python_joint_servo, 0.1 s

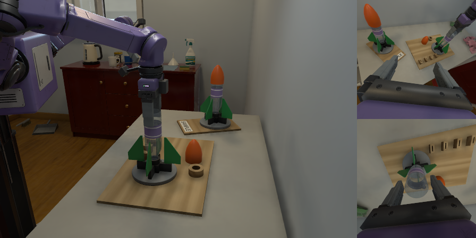R joints 149 49 24 100 -33 -86 71, 501 -343 199, 0 0 -100, 37 93 0, 70. L joints 125 59 68 118 103 43 -10, 517 81 310, 41 -68 -61, -81 -58 10, 94. Torso joints 744. Base. Camera 437 -1103 486, 17 92 -36, 98 -18 0
right.servo_j([2.593, 0.855, 0.426, 1.752, -0.568, -1.495, 1.247])
right.gripper.move(0.070)
left.servo_j([2.180, 1.037, 1.187, 2.059, 1.796, 0.756, -0.181])
left.gripper.move(0.094)
torso.move(0.744)
base.move(0.000, 0.000, 0.000)

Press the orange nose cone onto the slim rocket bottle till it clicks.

right.servo_j([2.647, 0.843, 0.452, 1.714, -0.482, -1.608, 1.262])
left.servo_j([2.178, 1.037, 1.186, 2.060, 1.795, 0.754, -0.181])
